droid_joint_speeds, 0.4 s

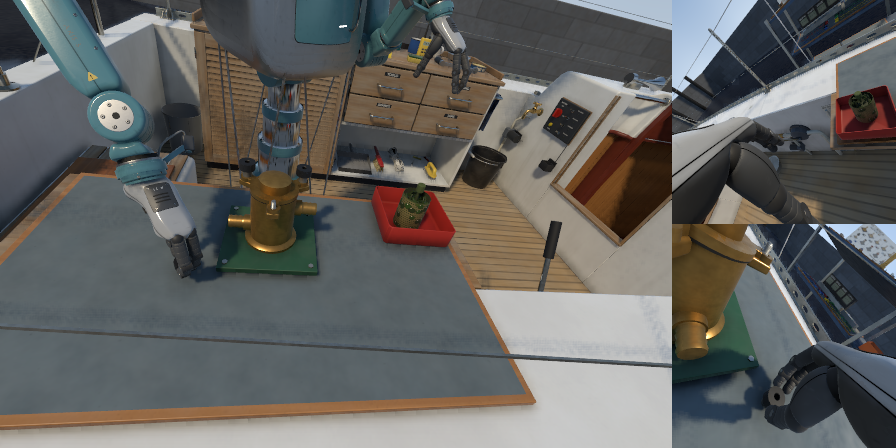R joints -3 70 -41 84 11 -13 69, 342 -507 46, 0 -1 -100, 99 -11 0, 25, tips 15 27 124, 24 66 125, 6 68 125. L joints 6 7 -15 143 -4 -107 15, 369 179 285, 0 0 -100, -100 0 0, 96, tips 15 12 123, 21 -106 124, 4 -106 125. Torso joints 375. Base. Camera 720 -654 464, -43 65 -63, 73 66 19

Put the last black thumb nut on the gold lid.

[0.01, -0.02, 0.00, -0.02, 0.00, 0.00, -0.01, 0.92, 0.002, 0.003, -0.002, -0.002, 0.003, 0.001, 0.002, -0.006, 0.001, 0.00, 0.00, 0.00, 0.00, 0.00, 0.00, 0.00, 0.00, 0.000, 0.000, 0.000, 0.000, 0.000, 0.000, 0.000, 0.000, 0.000, 0.000, 0.000, 0.000, 0.000]
